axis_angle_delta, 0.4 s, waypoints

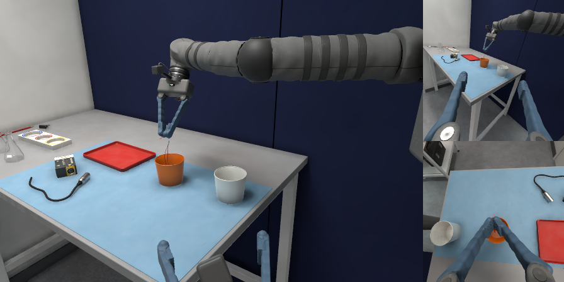R 672 -336 162, 14 52 -84, 97 -26 -1, 0. L 455 137 167, 27 -96 -7, -96 -27 2, 124. Camera 399 485 464, 15 -92 -36, -99 -16 -1

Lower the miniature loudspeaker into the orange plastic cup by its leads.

right position: 0.0 0.1 -5.8; rotation: -0.97 0.23 0.00 9.4
left position: 0.0 0.0 0.0
